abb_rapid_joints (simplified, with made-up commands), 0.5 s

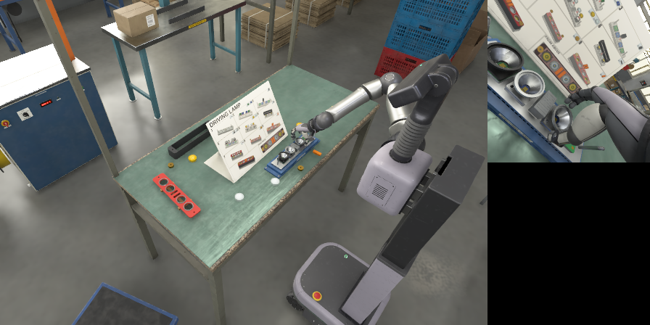R joints 119 50 42 121 -130 -52 89, 492 -151 868, -1 -2 -100, 100 -4 0, 55, tips 13 5 105, 20 72 105, 6 73 105, -8 33 54. Torso joints 744. Base. Camera -40 865 1915, 45 -51 -74, -75 -67 1
MoveAbsJ [118.8,50.4,41.8,120.5,-130.0,-51.9,88.9], v10, fine, tool0;
g_MoveTo 55.4;
Set_thumb [12.7,4.8,104.5];
Set_index [20.2,72.4,104.9];
Set_middle [5.7,73.2,105.2];
Set_ring [-8.3,33.5,53.7];
Set_torso [744.3];
Set_base [0.0,0.0,0.0];

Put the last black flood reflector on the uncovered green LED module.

MoveAbsJ [124.1,52.3,42.2,122.0,-124.0,-53.3,85.2], v50, fine, tool0;
g_MoveTo 54.7;
Set_thumb [13.1,4.8,104.6];
Set_index [20.2,72.5,104.9];
Set_middle [5.8,73.3,105.3];
Set_ring [-8.3,33.5,55.0];
Set_base [0.0,0.1,0.0];
